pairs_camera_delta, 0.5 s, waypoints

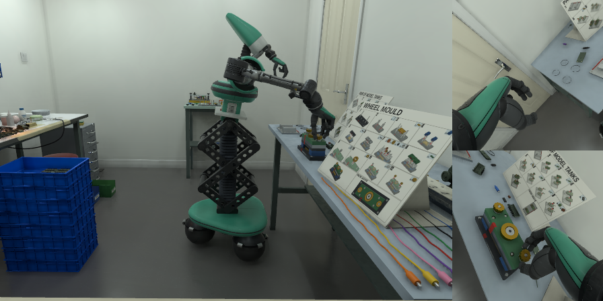R 392 -62 1259, -1 96 26, 84 -14 52, 31, tips 14 24 124, 24 70 125, 7 71 125, -10 41 66, -22 39 60. L 383 -529 2129, 0 96 26, -97 -7 24, 36, tips 15 -21 124, 24 -72 125, 6 -73 126, -10 -40 66, -21 -39 60. Base. Camera 1164, 2 -97 -26

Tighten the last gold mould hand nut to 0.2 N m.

R: position x=+0 y=+0 z=+0 rotation rx=+0.0 ry=-0.1 rz=+0.0 grip=-10 thumb thumb_x=+0 thumb_y=+2 thumb_z=+0 index index_x=+0 index_y=-6 index_z=+0 middle middle_x=+0 middle_y=-7 middle_z=+0 ring ring_x=+0 ring_y=+0 ring_z=+0 little little_x=+0 little_y=+0 little_z=+0 | L: position x=+0 y=+0 z=+0 grip=-1 thumb thumb_x=+0 thumb_y=+0 thumb_z=+0 index index_x=+0 index_y=+0 index_z=+0 middle middle_x=+0 middle_y=+1 middle_z=+0 ring ring_x=+0 ring_y=+0 ring_z=-1 little little_x=+0 little_y=+0 little_z=+0 | base forward=+0 left=+0 turn_left=+0.0
